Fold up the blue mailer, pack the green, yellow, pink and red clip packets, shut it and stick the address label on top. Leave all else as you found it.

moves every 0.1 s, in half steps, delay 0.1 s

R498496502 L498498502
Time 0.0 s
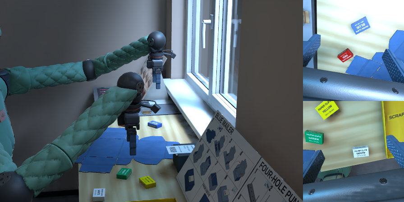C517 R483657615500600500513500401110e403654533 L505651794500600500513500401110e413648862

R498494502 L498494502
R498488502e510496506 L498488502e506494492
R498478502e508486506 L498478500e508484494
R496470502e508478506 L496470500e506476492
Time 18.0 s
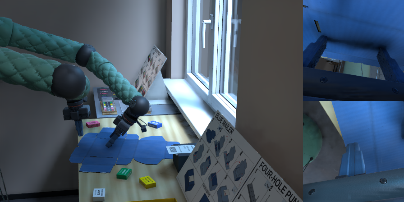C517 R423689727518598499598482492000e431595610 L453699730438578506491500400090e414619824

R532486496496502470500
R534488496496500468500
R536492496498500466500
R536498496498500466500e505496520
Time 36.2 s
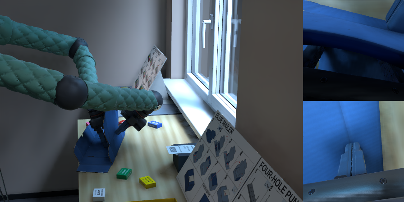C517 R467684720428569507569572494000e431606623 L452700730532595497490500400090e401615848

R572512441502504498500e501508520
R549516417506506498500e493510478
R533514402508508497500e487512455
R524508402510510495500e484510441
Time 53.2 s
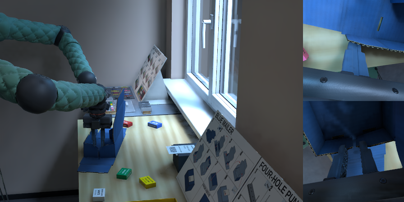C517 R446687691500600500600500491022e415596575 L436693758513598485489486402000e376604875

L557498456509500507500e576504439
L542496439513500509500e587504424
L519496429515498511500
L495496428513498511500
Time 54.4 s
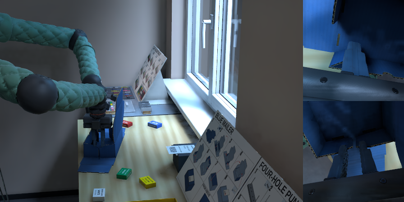C517 R446687692501600500600499491021e415596575 L444687738521598498491500400000e397605857

L502464528498500464500
L497476520497500478500
hold
L498498498500500498500
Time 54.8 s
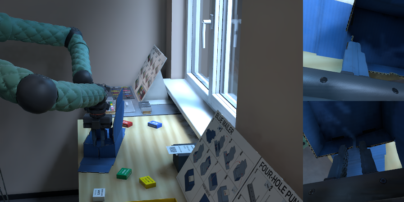C517 R446687692501600500600499491021e414596575 L444682742538593496490500400000e391604863

hold
hold
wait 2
L500500500
hold
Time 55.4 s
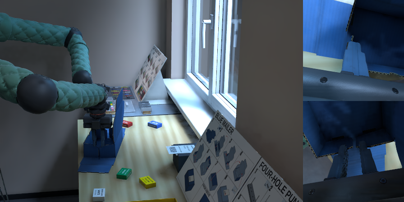C517 R446687692501600500600499491021e415596575 L445683742538592496491500400000e391604863

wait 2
L498498498500500500540
L498498498500500500540
L498498498500500500540
L498498500500500500540
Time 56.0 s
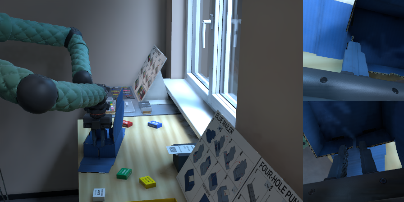C517 R446687692501600500600499491021e415596575 L445683742538592496491500400019e391604863

L500498500500500500525
hold
L500504504502498494500
L505512516501498482500e489510509
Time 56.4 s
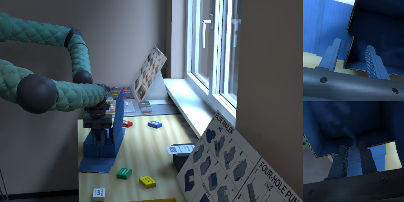C517 R446687692501600500600499491021e415596575 L445683743539592497491500400044e391605863

L515530517499498480500e486520507
L528550506499498486500e497532492
L532560498499500492500e507534480
L528552494500500496500e511528479
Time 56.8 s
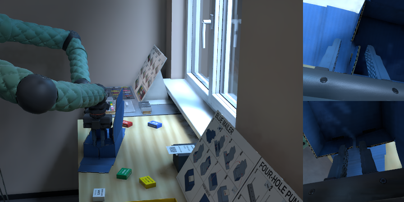C517 R446687692501600500600499491021e414596575 L450693745549587496492500400044e389610863

L520534493e511520481
L506514496
hold
hold
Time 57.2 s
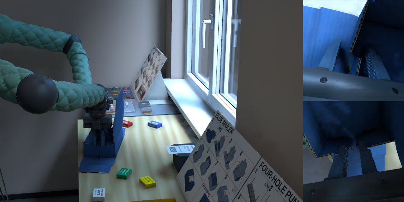C517 R446687692501600500600499491021e415596575 L453698744550587496492500400044e390612861

L500496498
hold
hold
L500496498
hold
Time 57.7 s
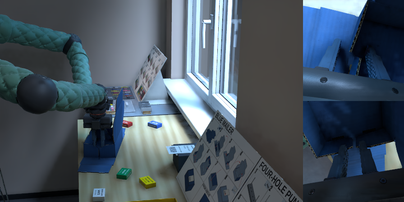C517 R446687692501600500600499491021e415596575 L453698744550587496492500400044e390612861

hold
hold
L500498498500500500460
L500498498500500500460
L498498498500500500460
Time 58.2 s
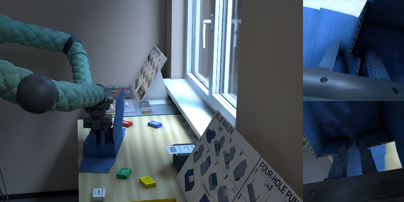C517 R446687692501600500600499491021e415596575 L453698744550587496492500400031e390612861

L498498500500500500479
L498498500
hold
hold
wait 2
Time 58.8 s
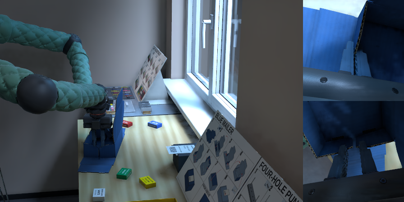C517 R446687692501600500600499491021e415596575 L453698744550587496492500400002e390612861

hold
L496498500
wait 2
R496488496 L496502500
R496460494500504500500e499482492 L496506500
R493454486504516502500e491480479
R490466477506530502500e480494467
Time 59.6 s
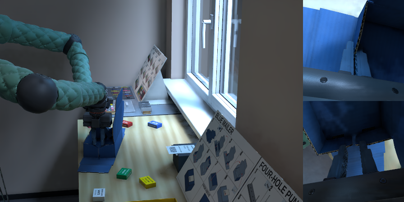C517 R446683691500600500599500488022e413593572 L453698744550587496492500400002e390612861

R488480471508536503500e476502468
R488484471508536503500e474506466
R490484473508536503500e474506468
R492486472508536503500
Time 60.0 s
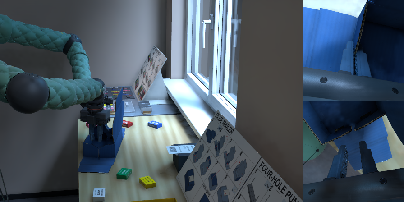C517 R443679685499600506593504463022e407593563 L453698744550587496492500400002e390612861

R494486470508538503500
R494486470508538505500
R496488470508536505500
R498490468508536503500
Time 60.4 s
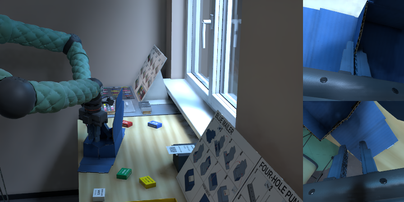C517 R442676678498599513578510438022e399594555 L453698744550587496492500400002e390612861

R498490470506536504500
R498490470506536504500
R500490470508536503500e470500472 L498506500
R502490470508536503500e470498472
